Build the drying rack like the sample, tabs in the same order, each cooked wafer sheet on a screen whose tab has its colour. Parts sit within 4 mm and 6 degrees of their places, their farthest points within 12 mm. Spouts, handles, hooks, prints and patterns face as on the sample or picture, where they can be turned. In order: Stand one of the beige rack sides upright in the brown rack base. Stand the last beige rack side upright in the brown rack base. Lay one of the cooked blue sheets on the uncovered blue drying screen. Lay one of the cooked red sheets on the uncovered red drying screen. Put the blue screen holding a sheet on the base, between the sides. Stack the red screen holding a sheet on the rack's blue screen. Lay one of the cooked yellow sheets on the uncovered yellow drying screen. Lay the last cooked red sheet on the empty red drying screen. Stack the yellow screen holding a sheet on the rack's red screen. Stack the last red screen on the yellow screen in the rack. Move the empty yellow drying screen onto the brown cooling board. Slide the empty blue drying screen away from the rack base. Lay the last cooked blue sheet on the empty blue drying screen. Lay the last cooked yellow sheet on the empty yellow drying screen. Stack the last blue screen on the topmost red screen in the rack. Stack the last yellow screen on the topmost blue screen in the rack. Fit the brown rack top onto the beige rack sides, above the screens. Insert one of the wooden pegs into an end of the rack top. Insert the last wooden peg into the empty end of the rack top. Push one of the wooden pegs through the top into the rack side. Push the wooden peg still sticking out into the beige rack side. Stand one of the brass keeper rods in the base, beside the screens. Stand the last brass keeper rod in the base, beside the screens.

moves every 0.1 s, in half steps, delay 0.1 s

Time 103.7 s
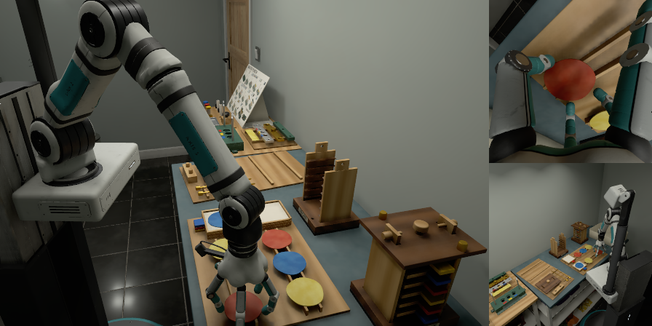C526 R494651387500600500597500523082t500451646i611464631m529540647r471540646l389464631e436512420

Rt500501500m499500500r500499500
Rt500505499i499500501m497496499r503496499l500500499
Rt500505499i496501504m497496499r503496499l503501503
Rt500506499i494502505m497495499r504495499l505502505
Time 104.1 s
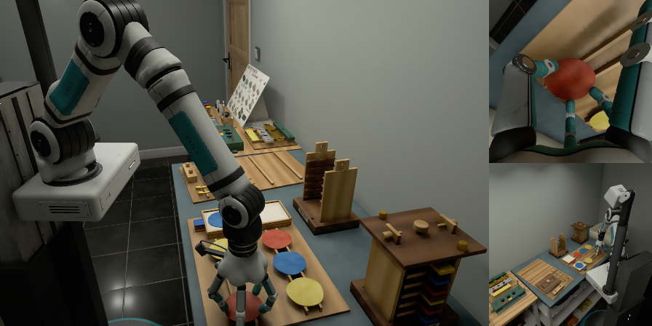C526 R494651387500600500597500523069t500458646i612464630m524534646r475535646l389464631e436511420

Ri493502506l505502504
Ri494502505l504501503
Ri495502504l502501502
Ri497501502
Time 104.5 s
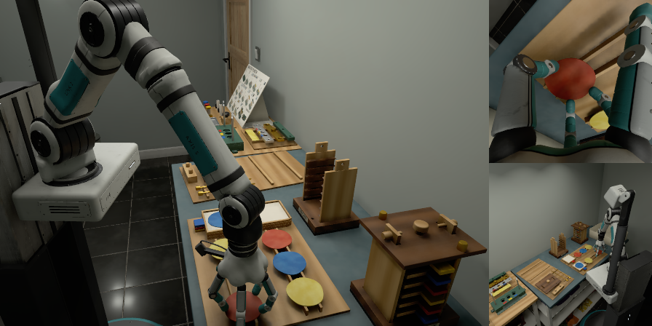C526 R494651387500600500597500523068t500459646i605466636m524533646r475535646l398467638e436511420

R497490501
R499470504i499500501
R504458523i497501502
R512460558
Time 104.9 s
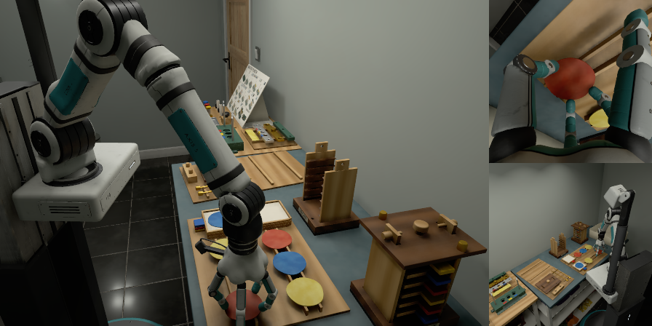C526 R494648387500600500597500523067t500459646i602467639m524533646r475535647l397467638e435510421

R522474594i499500500l501500500
R530488617499498502500i499500500
R533496626i498501501l502500501
R532500628i496501502l505501503
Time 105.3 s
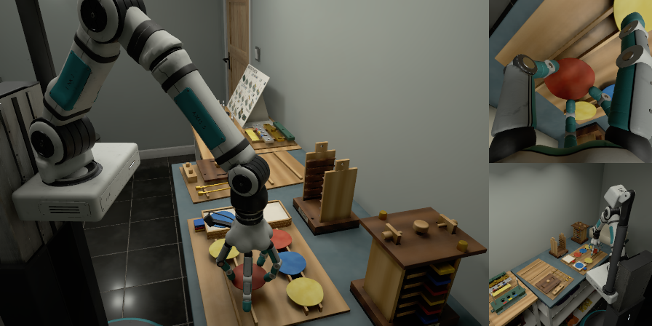C526 R498643402500600500597500524067t500459647i599468640m524533646r475535647l398467639e434506431

R530500627
R530500627500500500500i496501502
R532500628l503501502
R532500628502500501500
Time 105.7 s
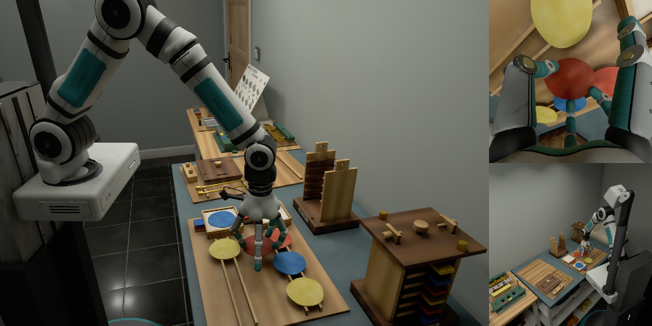C526 R506643433499600499597501524067t500459647i595469642m524533646r475535647l403468641e437506443

R530500627
R528498627502500501500
R525502619
R521508600502500501500
